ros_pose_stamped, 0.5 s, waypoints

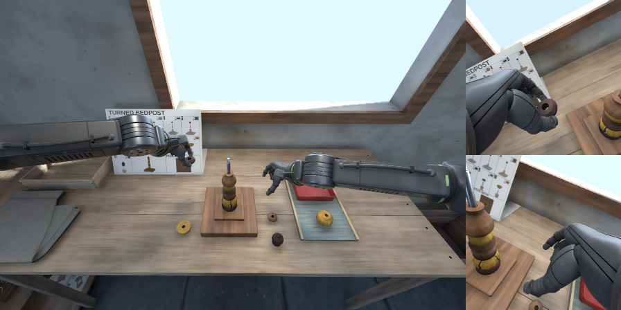R 512 -109 972, -1 41 -91, 100 4 0, 41, tips 13 3 105, 13 76 105, 5 37 62, -9 34 55, -18 33 50. L 537 132 1052, 3 -31 -95, -100 -6 -1, 17, tips 13 -18 104, 13 -59 105, 5 -37 53, -8 -35 47, -18 -35 43. Base. Head 0 42. Camera 138 0 1433, 74 0 -67, 0 -100 0
right_pose: {position: {x: 0.5122, y: -0.1086, z: 0.9718}, orientation: {x: -0.677, y: -0.706, z: -0.145, w: 0.149}}
right_gripper: {position: 0.0411}
right_thumb: {thumb_x: 0.0126, thumb_y: 0.0025, thumb_z: 0.1047}
right_index: {index_x: 0.0127, index_y: 0.0759, index_z: 0.1051}
right_middle: {middle_x: 0.0049, middle_y: 0.0367, middle_z: 0.0623}
right_ring: {ring_x: -0.0085, ring_y: 0.0336, ring_z: 0.0551}
right_little: {little_x: -0.0182, little_y: 0.0330, little_z: 0.0496}
left_pose: {position: {x: 0.5368, y: 0.1316, z: 1.0521}, orientation: {x: 0.717, y: -0.679, z: 0.118, w: 0.106}}
left_gripper: {position: 0.0170}
left_thumb: {thumb_x: 0.0128, thumb_y: -0.0184, thumb_z: 0.1043}
left_index: {index_x: 0.0127, index_y: -0.0585, index_z: 0.1054}
left_middle: {middle_x: 0.0054, middle_y: -0.0373, middle_z: 0.0530}
left_ring: {ring_x: -0.0082, ring_y: -0.0351, ring_z: 0.0474}
left_little: {little_x: -0.0183, little_y: -0.0348, little_z: 0.0428}
base: {forward: 0.0000, left: 0.0000, turn_left: 0.000}
head: {pan: 0.001, tilt: 0.735}

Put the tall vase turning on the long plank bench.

right_pose: {position: {x: 0.5211, y: -0.0662, z: 1.0345}, orientation: {x: -0.662, y: -0.687, z: -0.209, w: 0.216}}
right_gripper: {position: 0.0415}
right_thumb: {thumb_x: 0.0126, thumb_y: 0.0021, thumb_z: 0.1040}
right_index: {index_x: 0.0128, index_y: 0.0761, index_z: 0.1051}
right_middle: {middle_x: 0.0047, middle_y: 0.0369, middle_z: 0.0622}
right_ring: {ring_x: -0.0086, ring_y: 0.0336, ring_z: 0.0559}
right_little: {little_x: -0.0180, little_y: 0.0330, little_z: 0.0497}
left_pose: {position: {x: 0.5426, y: 0.1775, z: 0.8931}, orientation: {x: 0.728, y: -0.667, z: 0.117, w: 0.105}}
left_gripper: {position: 0.0018}
left_thumb: {thumb_x: 0.0137, thumb_y: -0.0278, thumb_z: 0.1024}
left_index: {index_x: 0.0139, index_y: -0.0488, index_z: 0.1034}
left_middle: {middle_x: 0.0054, middle_y: -0.0374, middle_z: 0.0529}
left_ring: {ring_x: -0.0083, ring_y: -0.0344, ring_z: 0.0482}
left_little: {little_x: -0.0180, little_y: -0.0348, little_z: 0.0427}
base: {forward: -0.0002, left: 0.0002, turn_left: 0.000}
head: {pan: -0.002, tilt: 0.735}
